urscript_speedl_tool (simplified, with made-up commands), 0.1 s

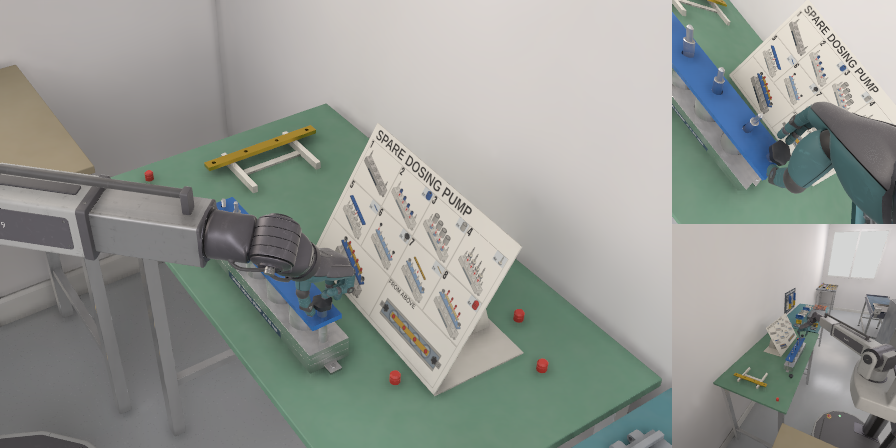R -34 1082 1148, 1 100 -1, 65 0 76, 42, tips 15 19 122, 24 76 123, 6 76 123, -9 31 78, -18 32 70. Base. Camera 1220, -1 63 78, 100 1 0

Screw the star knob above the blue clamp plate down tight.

speedl(in_tool([0.000, 0.000, 0.000, -0.03, -0.04, -2.01]), a=5)
rq_move(140)
set_thumb([0.000, 0.000, 0.000])
set_index([0.000, 0.000, 0.000])
set_middle([0.000, 0.000, 0.000])
set_ring([0.000, 0.000, 0.000])
set_little([0.000, 0.000, 0.000])
set_base([0.000, 0.000, 0.00])
